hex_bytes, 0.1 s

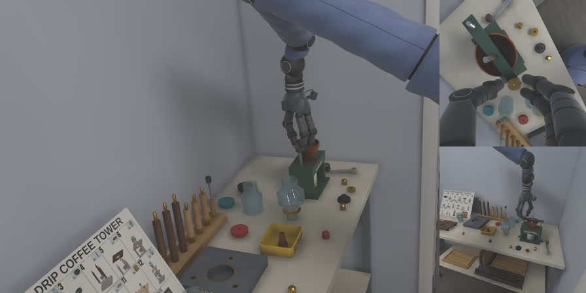R 183 634 1528, 1 100 0, 44 0 -90, 33, tips 0 -28 177, 15 27 178, -15 27 178. Base. Camera 1620, -5 37 93, 99 13 0

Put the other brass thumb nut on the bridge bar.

7F980778E800800800C8D800800800800800800800800800800800800
